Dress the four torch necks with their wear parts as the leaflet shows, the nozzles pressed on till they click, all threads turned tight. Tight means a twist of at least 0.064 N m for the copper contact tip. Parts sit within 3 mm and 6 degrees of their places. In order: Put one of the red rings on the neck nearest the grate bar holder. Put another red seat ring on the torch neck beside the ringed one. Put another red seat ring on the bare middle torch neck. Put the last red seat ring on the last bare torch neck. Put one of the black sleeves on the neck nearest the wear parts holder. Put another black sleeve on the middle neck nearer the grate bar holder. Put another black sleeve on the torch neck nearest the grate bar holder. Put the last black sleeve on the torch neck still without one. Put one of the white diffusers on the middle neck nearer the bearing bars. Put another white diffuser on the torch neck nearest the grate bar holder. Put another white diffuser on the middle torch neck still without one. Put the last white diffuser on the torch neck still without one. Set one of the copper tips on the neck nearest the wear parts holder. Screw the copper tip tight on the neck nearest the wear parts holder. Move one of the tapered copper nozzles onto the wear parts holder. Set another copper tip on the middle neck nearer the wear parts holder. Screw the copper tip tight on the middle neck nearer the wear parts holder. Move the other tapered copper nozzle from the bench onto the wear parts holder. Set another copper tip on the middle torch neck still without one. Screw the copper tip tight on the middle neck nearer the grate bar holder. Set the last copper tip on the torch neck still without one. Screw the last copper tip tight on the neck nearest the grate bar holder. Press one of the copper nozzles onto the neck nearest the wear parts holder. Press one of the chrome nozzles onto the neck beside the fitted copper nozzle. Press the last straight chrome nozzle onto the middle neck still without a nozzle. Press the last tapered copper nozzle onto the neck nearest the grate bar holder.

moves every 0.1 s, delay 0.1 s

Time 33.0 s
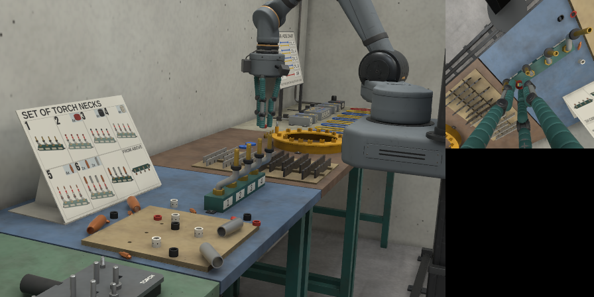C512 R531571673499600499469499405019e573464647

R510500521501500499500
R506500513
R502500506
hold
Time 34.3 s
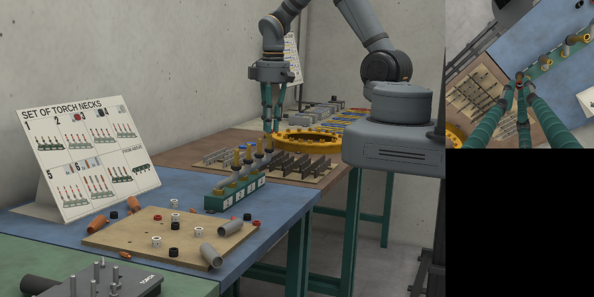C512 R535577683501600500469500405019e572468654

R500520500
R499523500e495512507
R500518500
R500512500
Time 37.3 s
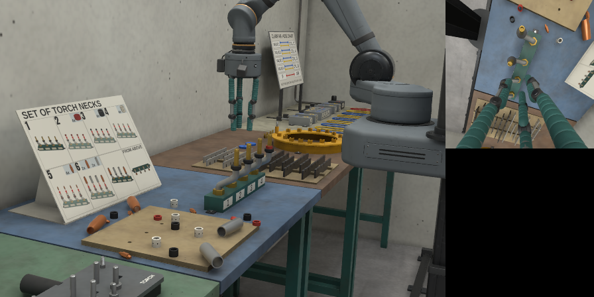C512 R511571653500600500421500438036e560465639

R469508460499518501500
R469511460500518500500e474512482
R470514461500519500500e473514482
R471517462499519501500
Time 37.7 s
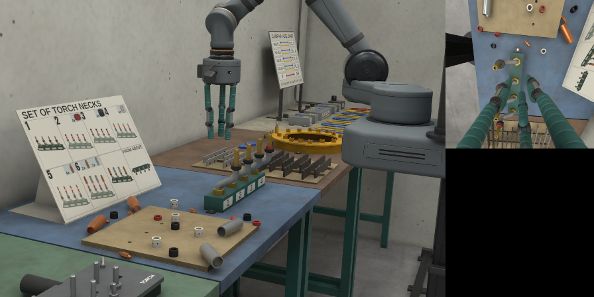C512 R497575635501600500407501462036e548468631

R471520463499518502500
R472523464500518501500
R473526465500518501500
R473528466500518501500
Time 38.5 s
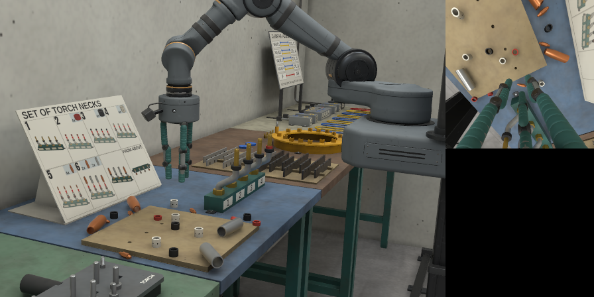C512 R473597605501600500402501518036e520486613

R479524474500515502500
R483520480500512501500
R489513487499508501500
R493507492499505501500
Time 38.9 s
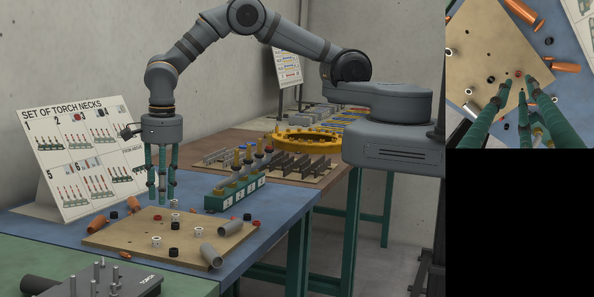C512 R465607595501600500407501538036e511496604

R496503497
R499501499
R500500500500500501500
hold
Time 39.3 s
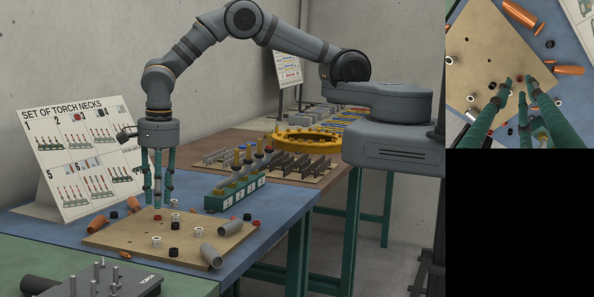C512 R463608593500600500409500541036e509499603

hold
hold
R500506500
R500512500
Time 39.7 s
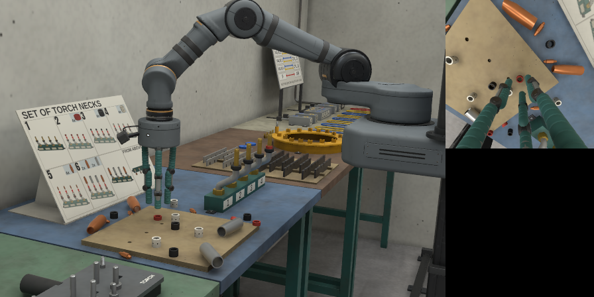C512 R463608593500600500409500541036e510498603

R499516500
R499517500
R500514500
R500509500
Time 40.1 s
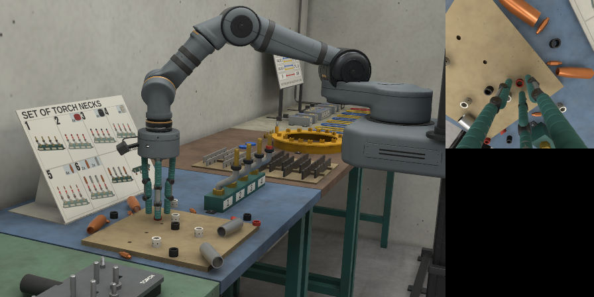C512 R463615593500600500409500541036e508503603

R500504500
hold
hold
R500500500500500500479
hold
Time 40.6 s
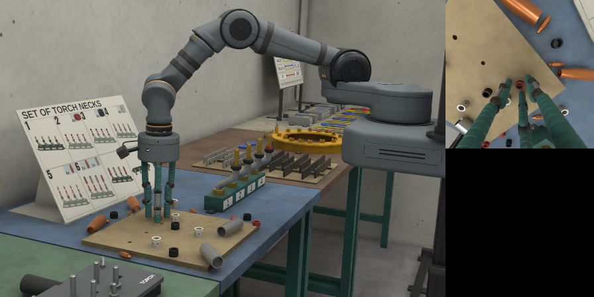C512 R463617593500600500409500541036e507504602

hold
hold
hold
hold
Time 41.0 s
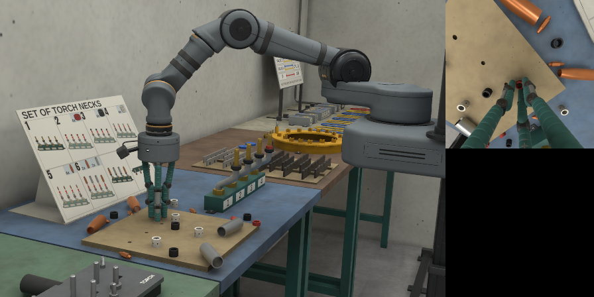C512 R463617593500600500409500541019e507504602

hold
R500500500500500500495
hold
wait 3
R500495500
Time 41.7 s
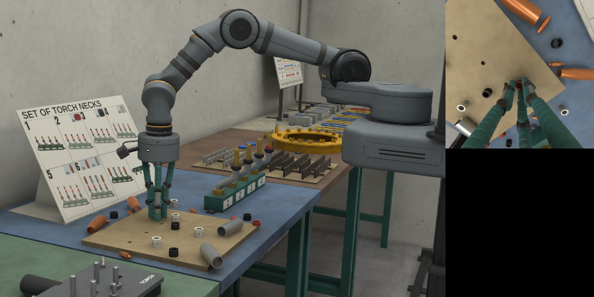C512 R463617593500600500409500541018e507504602

R500490500
R500484500
R501482500
R500485500
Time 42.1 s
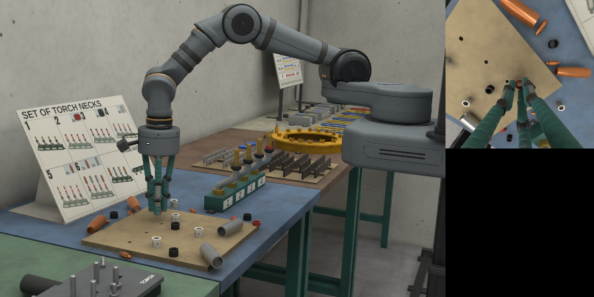C512 R463612593499600500409500541018e508501603

R500491500
R500496500
hold
hold
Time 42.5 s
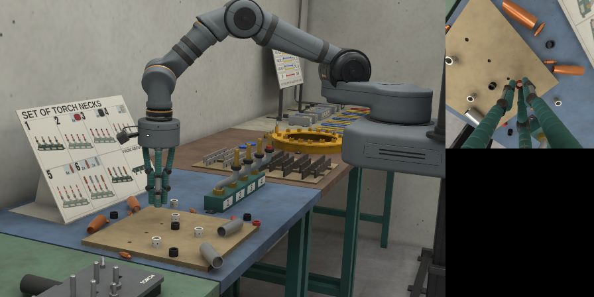C512 R463608593500600500409500541018e509498603

B500499500
B500492500
B500478500
B500463500
B500451501
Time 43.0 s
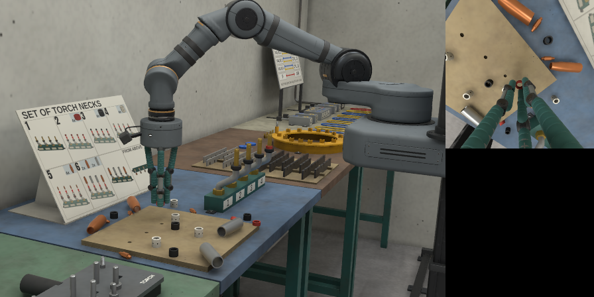C512 R465609598500600501409500540018e511498606

B500444501
B501443501
B501446500
B499454500
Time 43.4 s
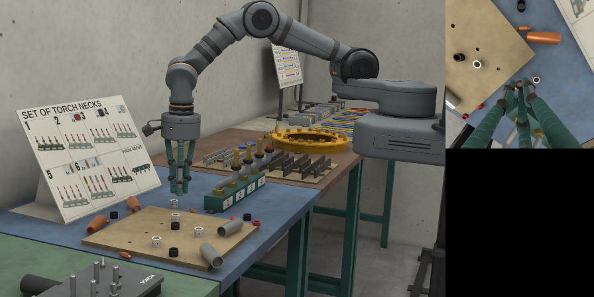C512 R475608621500600500409500540018e520498628

B499465500
B501480501
hold
hold
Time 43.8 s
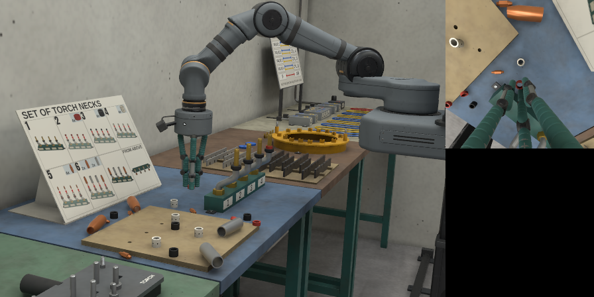C512 R481608633499600499409500540018e527498642

hold
hold
R501499503500500500500
hold
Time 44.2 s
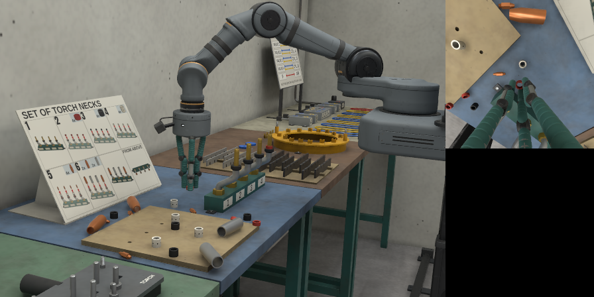C512 R480608632500600500408500540018e526498641

hold
hold
R500500500
hold
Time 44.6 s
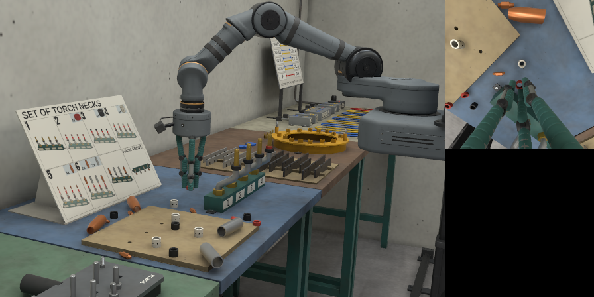C512 R480608632500600500408500540018e526498642

R501498501
R505492503500501500500
R510482506500503500500
R516469511500505500500
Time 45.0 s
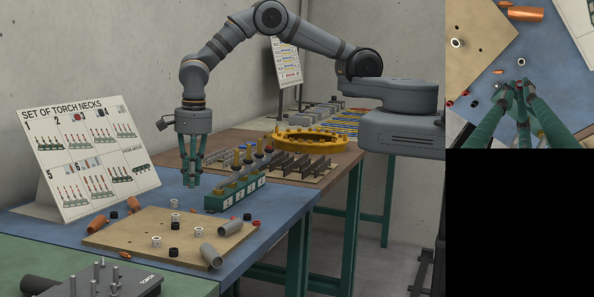C512 R482606633500600500409500541018e527497642

R522461516500506499500
R526458519500506499500
R528459520500506499500
R531462522500507499500
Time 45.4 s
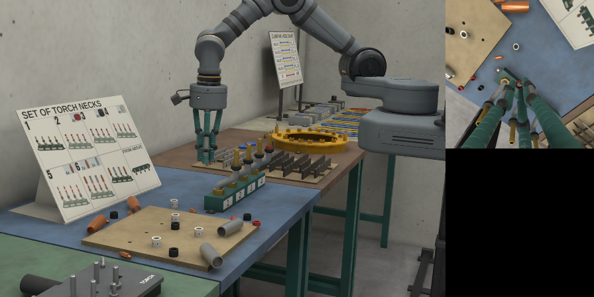C512 R492589640499600500413499549018e538483648

R535466524500507498500
R538471527500506498500
R541477528500506498500
R542484529500507499500
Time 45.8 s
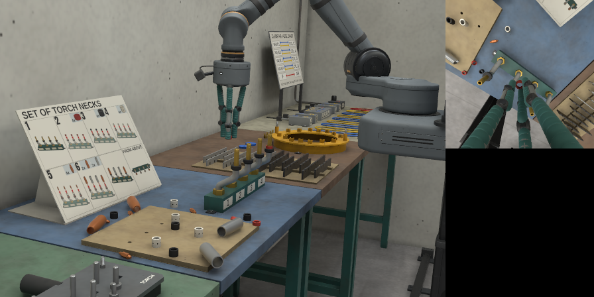C512 R507575650499600500418499557018e555470656

R540490528500506499500
R534495524500505498500
R527499519500504498500
R517501513500503499500
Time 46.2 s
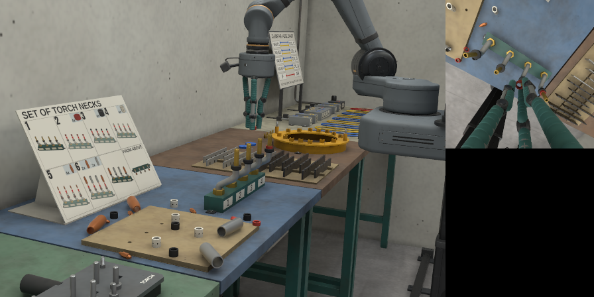C512 R524571661499600500423500564018e571463663

R509500507
R504500503
hold
hold
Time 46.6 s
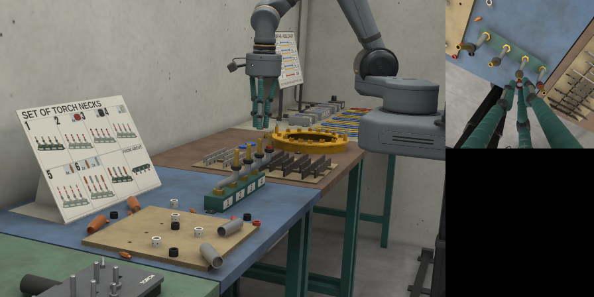C512 R527571664500600500424500566018e575462665

R500500500
hold
hold
R501506499
R501513499
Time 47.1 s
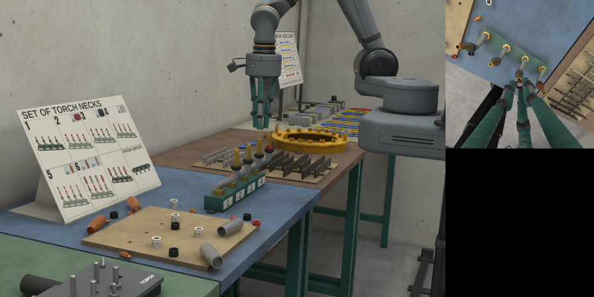C512 R527571664500600500424500566018e575462665

R500516499
R500516500
R500516500
R500516500
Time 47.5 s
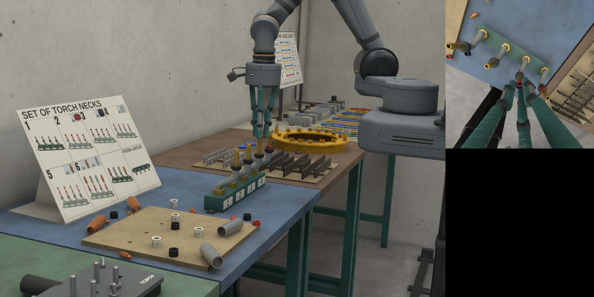C512 R528578664500600500425500566018e571463665

R500520500
R500522500e490512501
R500518500
R500512500
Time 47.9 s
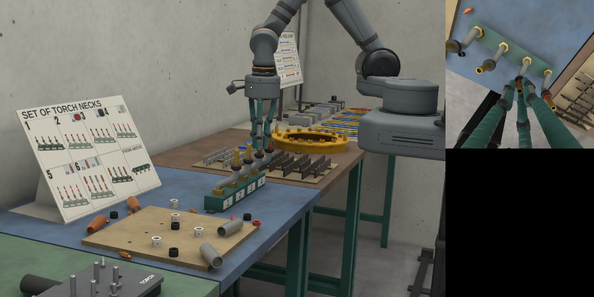C512 R528587664500600500425500566018e567467665

hold
hold
hold
hold
R500501499500500500517
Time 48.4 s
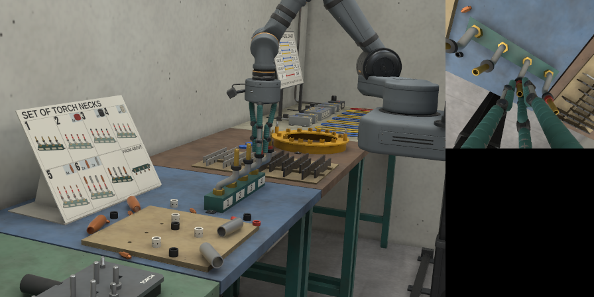C512 R528589664500600500425500566018e565469665

hold
R500501500
hold
hold
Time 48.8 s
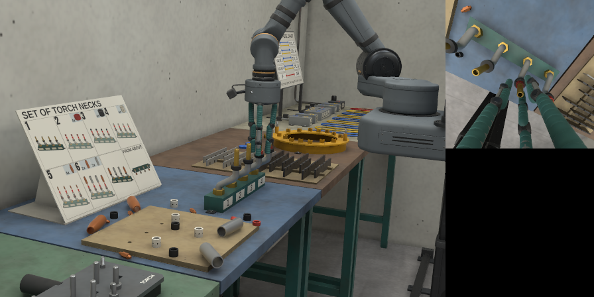C512 R528589663500600500425500566036e565469665

hold
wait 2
R500493500
R500485500
R500473500500499500500
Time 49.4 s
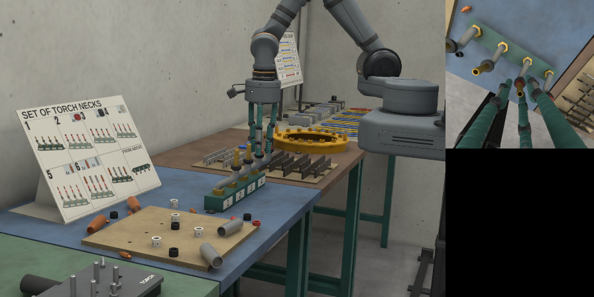C512 R528588664500600500425500566035e566469665

R500465499500497500500
R500466494500496500500
R500473486500495499500
R499484472500494499500
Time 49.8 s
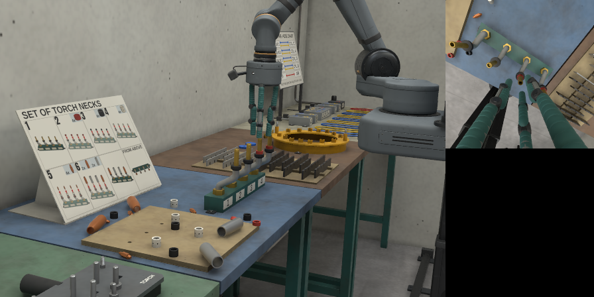C512 R528575662499600500422499563035e574463664

R498495459500494499500
R498502452500493499500
R498505450500492500500
R499509451500492500500
